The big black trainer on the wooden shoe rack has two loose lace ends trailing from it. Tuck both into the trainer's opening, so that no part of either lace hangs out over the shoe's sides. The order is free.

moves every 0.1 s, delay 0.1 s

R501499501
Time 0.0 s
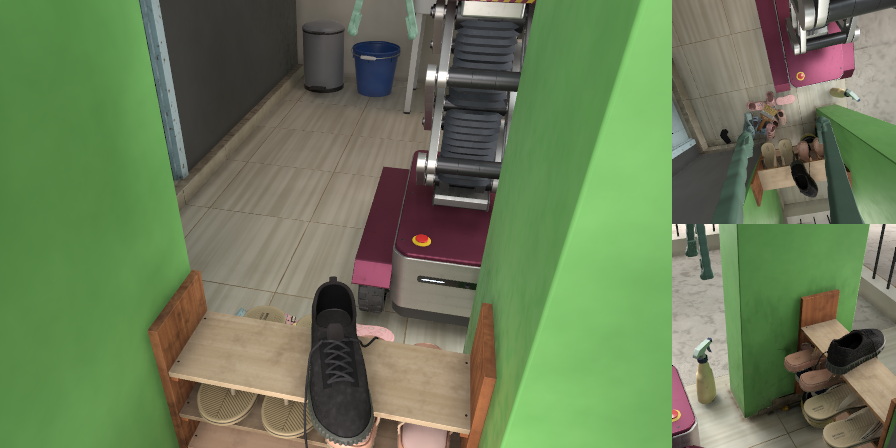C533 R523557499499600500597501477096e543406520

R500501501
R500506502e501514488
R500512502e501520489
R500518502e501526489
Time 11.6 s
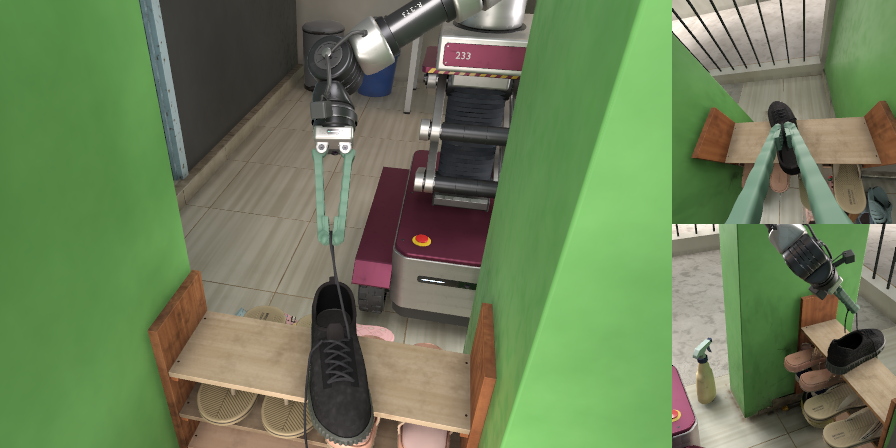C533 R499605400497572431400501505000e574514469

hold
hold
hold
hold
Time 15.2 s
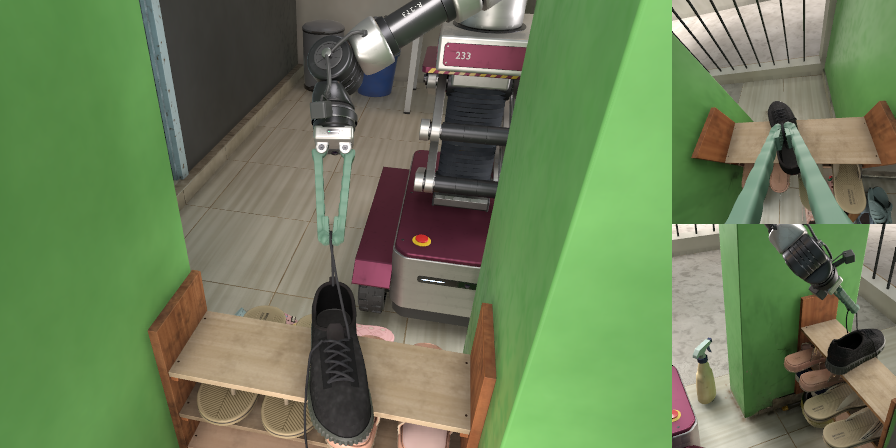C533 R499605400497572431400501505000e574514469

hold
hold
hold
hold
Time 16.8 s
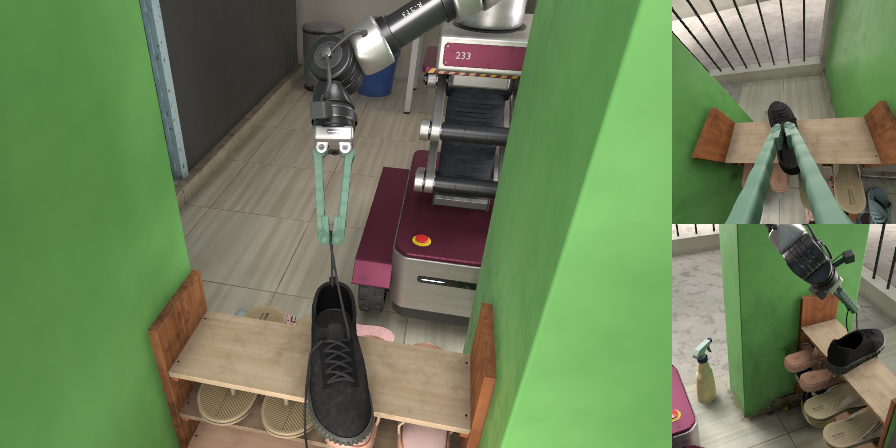C533 R499605400497572431400501505000e574514469

R501515501500500501500
R500523502
R500526502
R500529502
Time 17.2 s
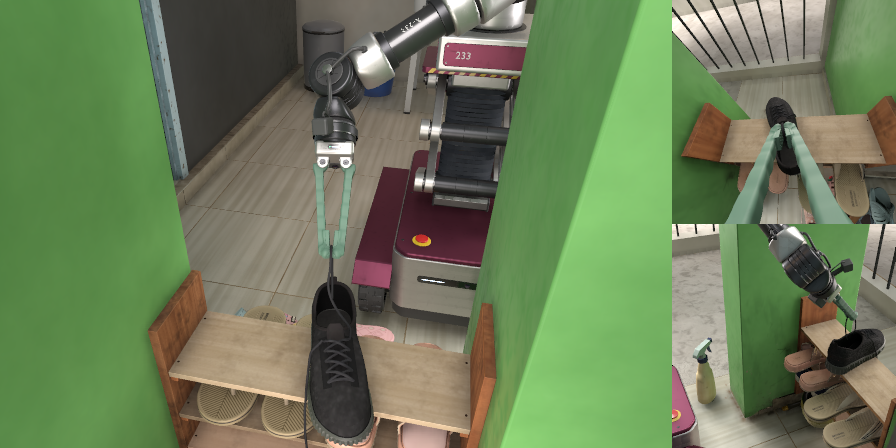C533 R499614400496572431400500505000e573520469

R501529501
R501527502
R501523502
R500519501
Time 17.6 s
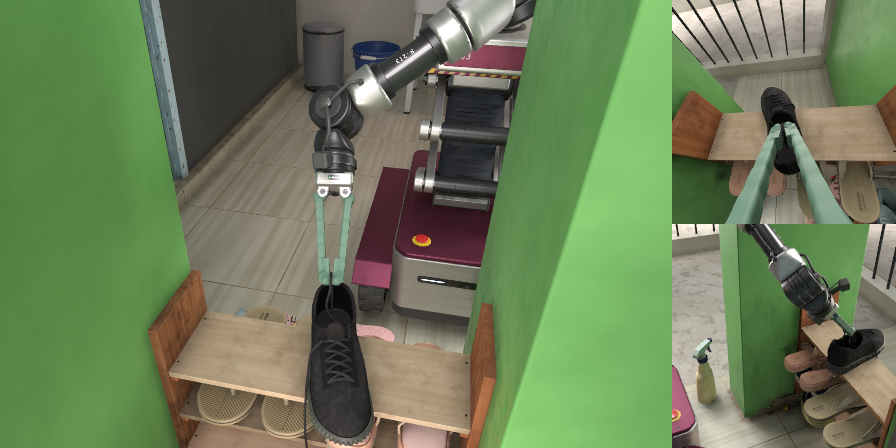C533 R499625400496572431400500505000e571527469

R500516502
R500511501
R500507502500500501515
hold
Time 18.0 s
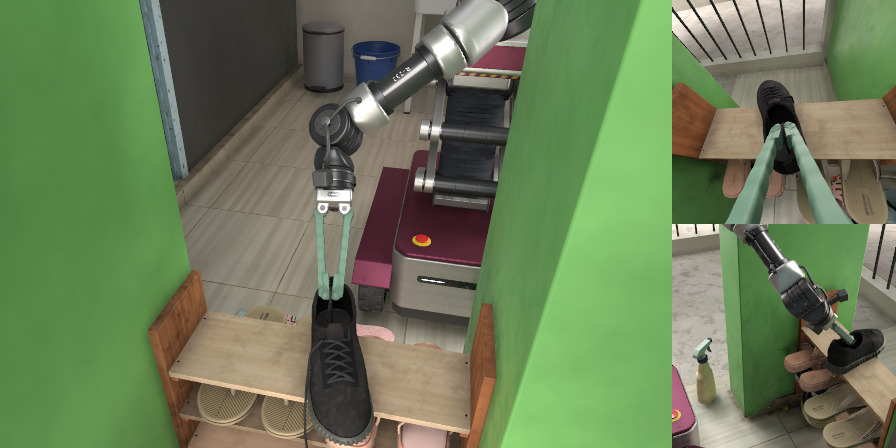C533 R499632400496572431400500505005e569533471

hold
hold
R501499501
hold
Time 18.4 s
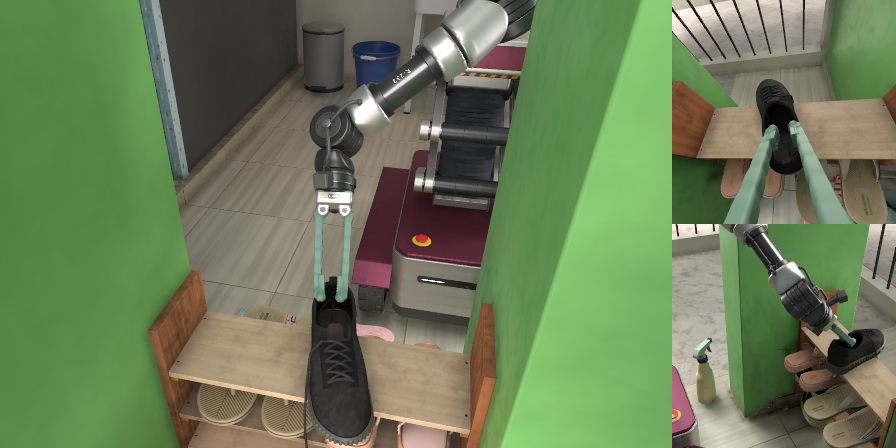C533 R499632400496572431400499505015e569533470

hold
hold
hold
R501492504
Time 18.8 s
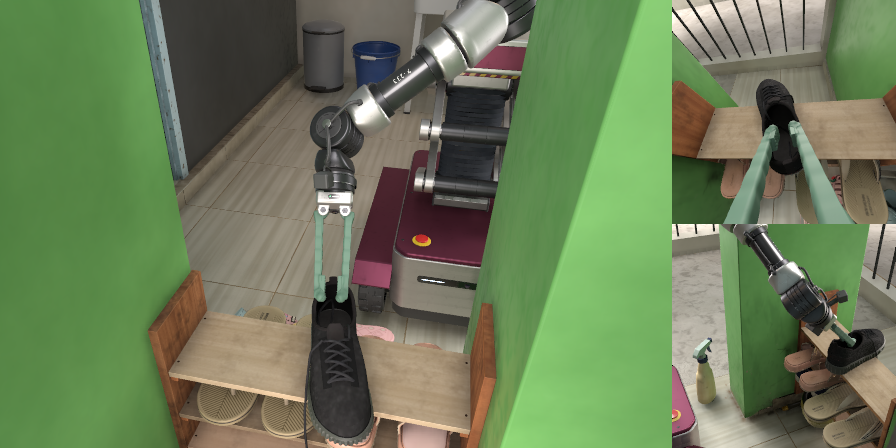C533 R499632400496572431400499505015e569533470

R501485506500500499503
R500478506
R500478505500500499527
R501483498501499500500
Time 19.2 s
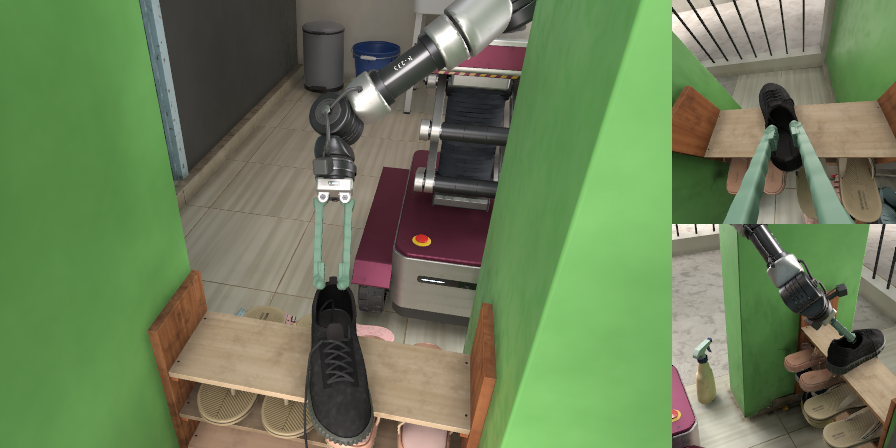C533 R499624402496572431400500506032e571527470

R502493490502497500540
R503504481504496500538
R503511477504496500540
R503511481503496500500
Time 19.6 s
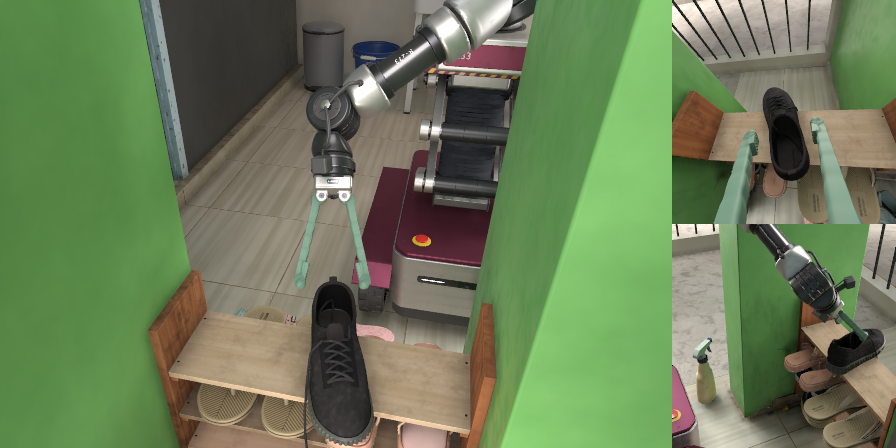C533 R499625396499575434400500501087e569527470

R502507488502497500500
R501502495
hold
hold
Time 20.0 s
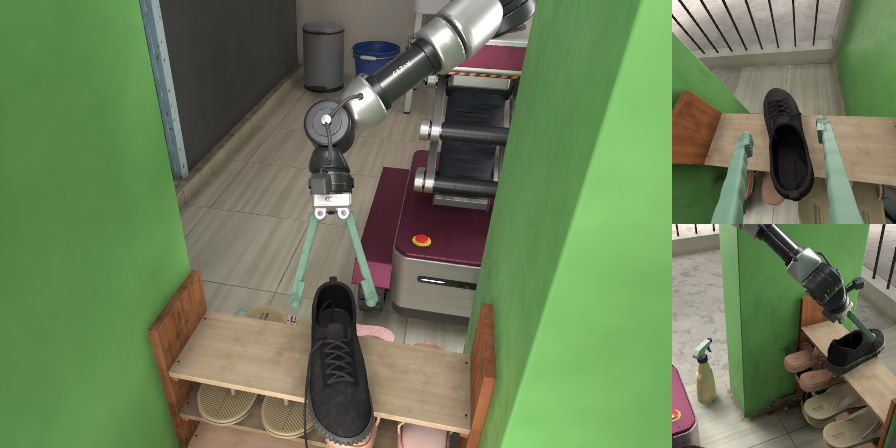C533 R500628390502577436400500498096e565532471

hold
R501504501
R501510499
R501516498501500500500
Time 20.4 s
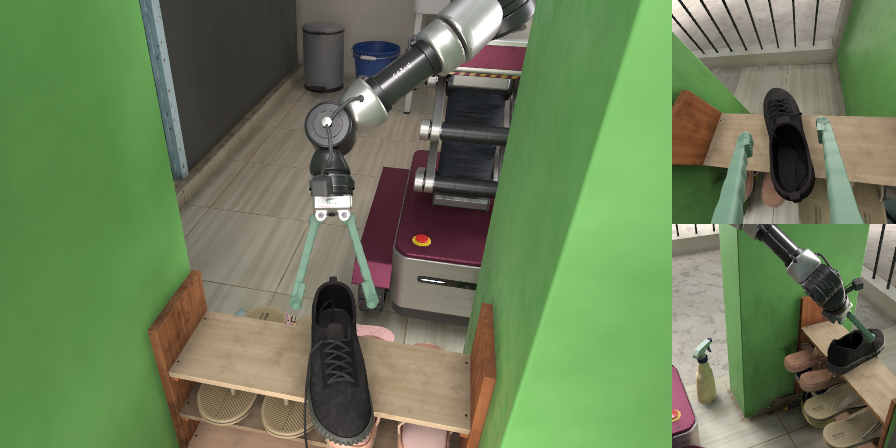C533 R500630390502577436400500498096e565534472

R501519498
R501520498501500500500
R502520498501500500500
R502519498501500500500
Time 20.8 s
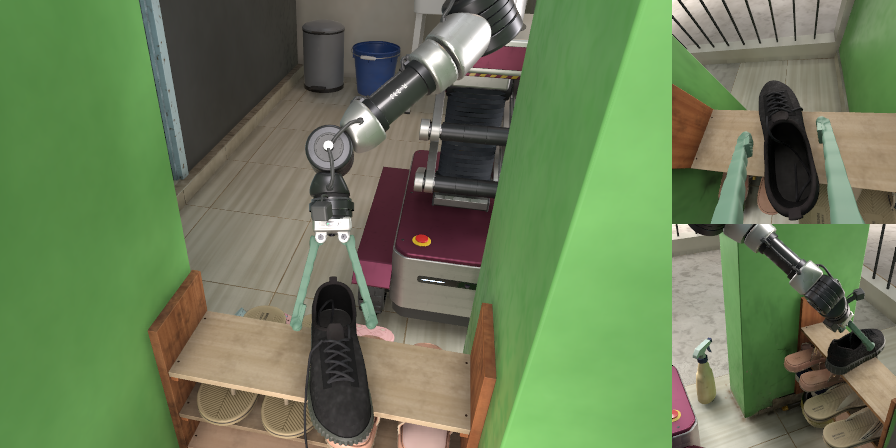C533 R500639388502578437400501497096e561542475

R501517499501501501500
R501512500
R502505502500500500500
R502501504
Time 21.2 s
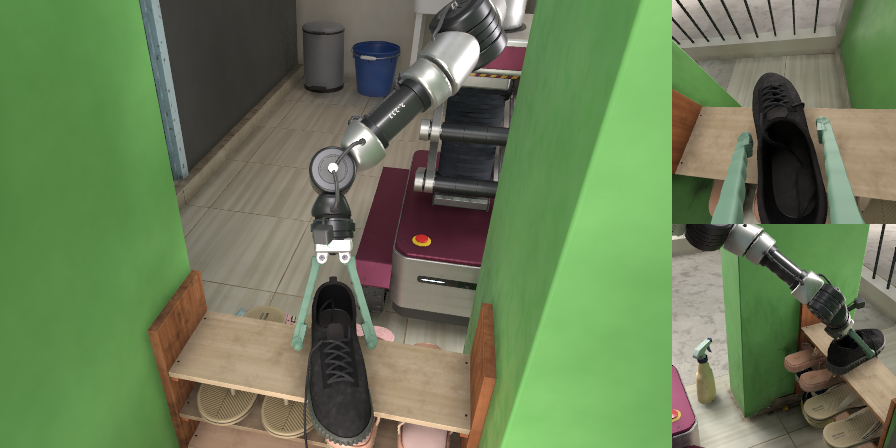C533 R500646386502579438400500498096e557548478

hold
R501497504
R501497504500500500460
R501497504500500500460
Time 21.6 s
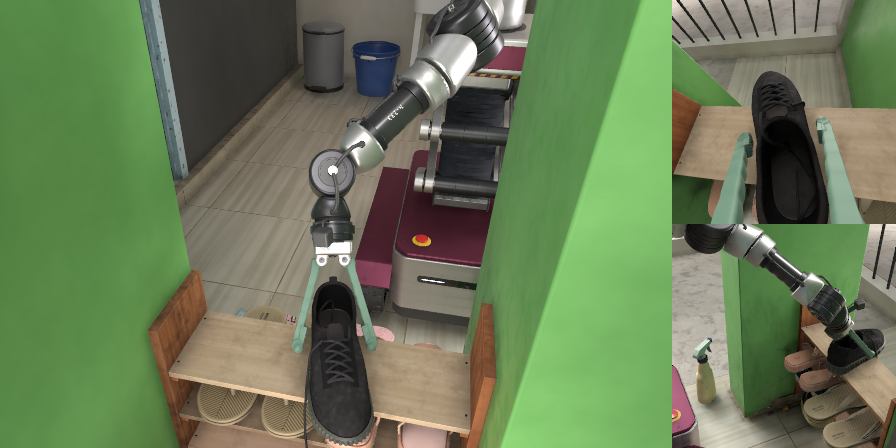C533 R500646386502579439400501498093e557548478

R502497504500500500460
R501497505500500500473
hold
hold
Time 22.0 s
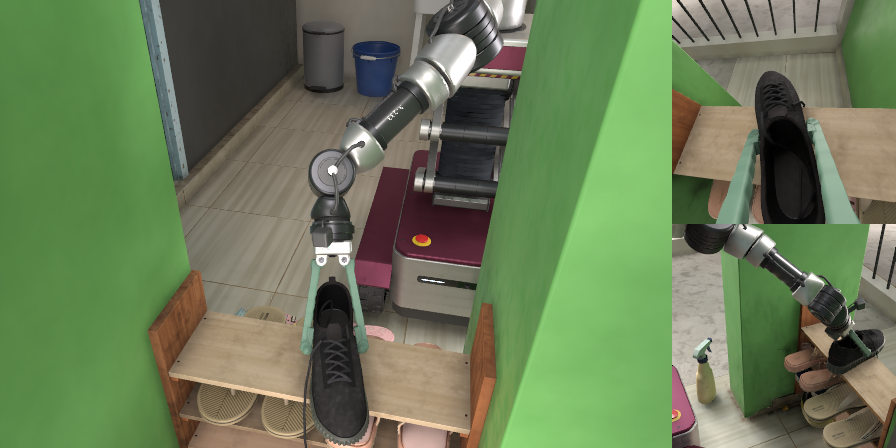C533 R500646386502579439400501498066e557548478

hold
R502497504
hold
hold
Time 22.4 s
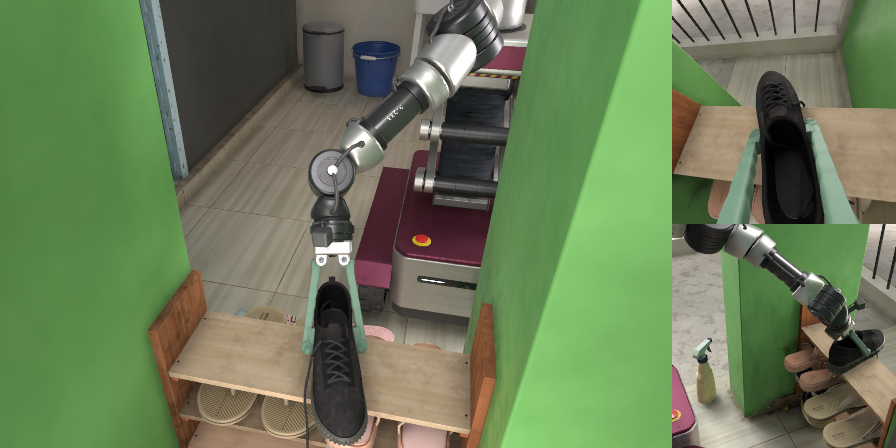C533 R500646386502579439400501498063e557548478

hold
hold
R501493505
R501489507500500501500
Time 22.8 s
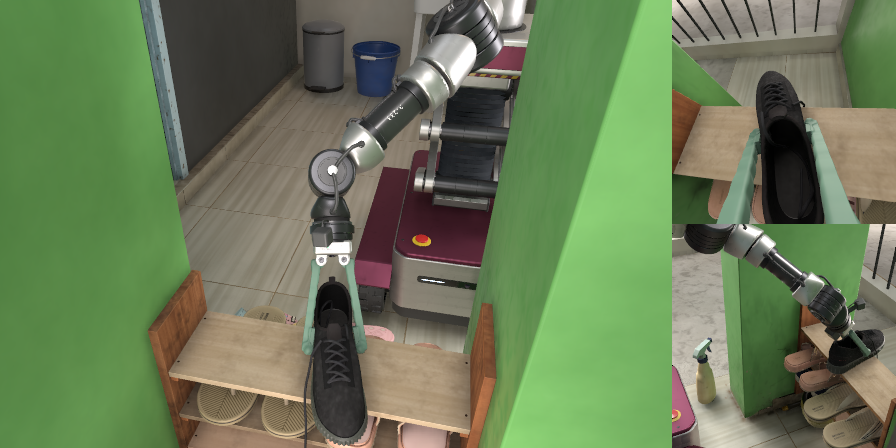C533 R500646386502579439400501498063e557548478

R501487513
R501489520
R500492529499500500500e511498497
R501495535e510500497
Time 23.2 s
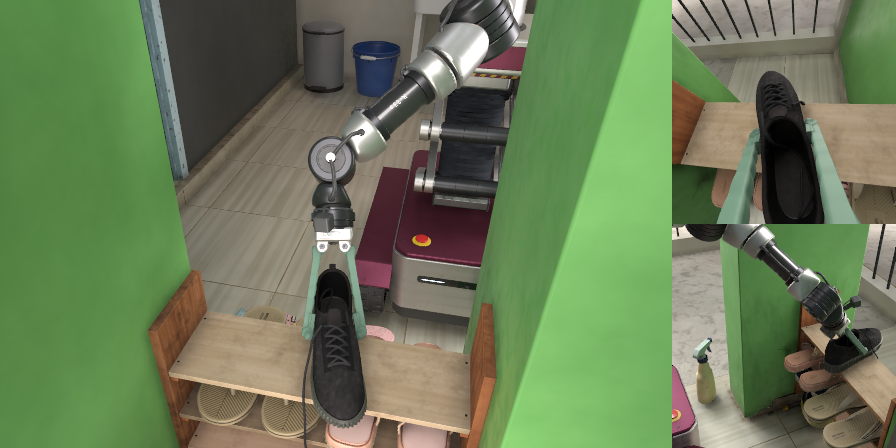C533 R500642393501578438400500498063e563542474

R501497539
R500498538
R501499538
R501498539
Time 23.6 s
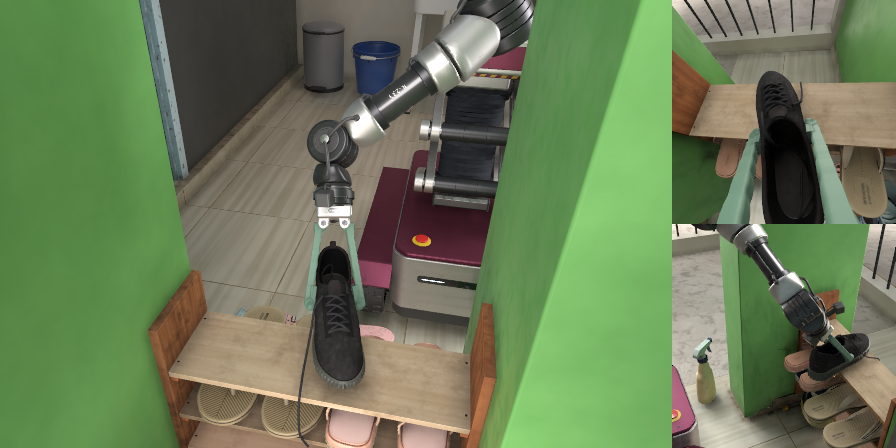C533 R500642407501578438400499498063e568539472

R500498539
R500499538
R501499538
R501499538
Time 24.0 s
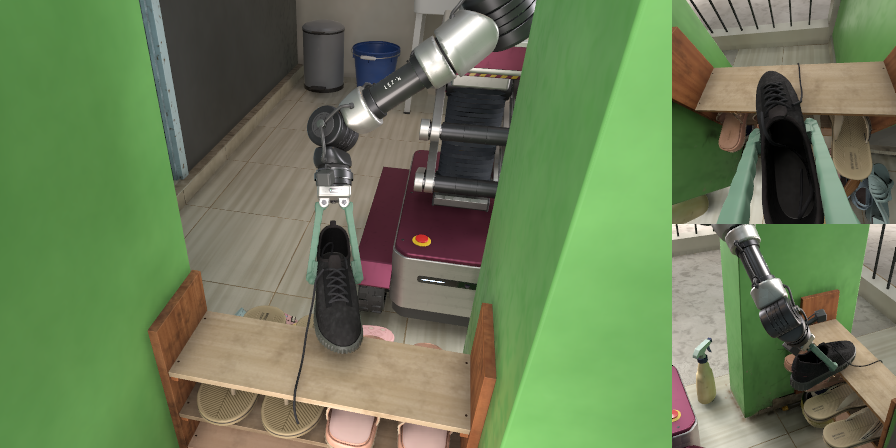C533 R501642426501578438400499498063e569536471

R500499537
R500499534
R500498525
R501498515
